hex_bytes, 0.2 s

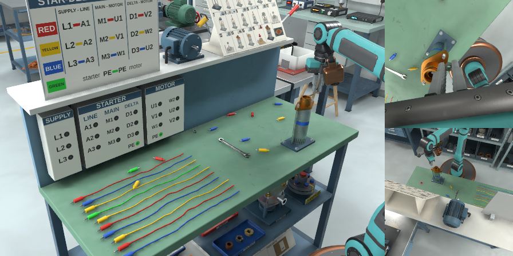R 508 569 1370, 0 100 0, 100 0 -1, 12. Base. Camera 811, 1 48 87, 100 -2 0

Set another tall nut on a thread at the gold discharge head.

8237AC8C17F77EB926ED6800800800
